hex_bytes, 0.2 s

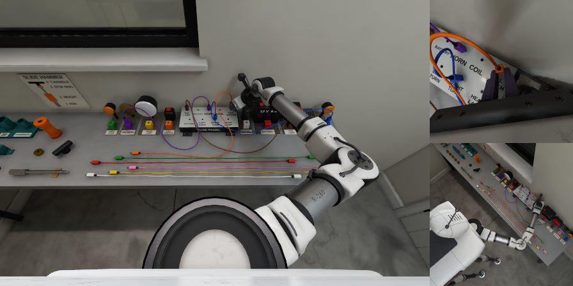R 87 577 614, -37 82 44, 76 -1 65, 13. Base. Head 0 55. Camera 1449, 0 82 57, 100 0 0

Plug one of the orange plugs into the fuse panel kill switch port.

7D37FD843800800800FFF800800800800800
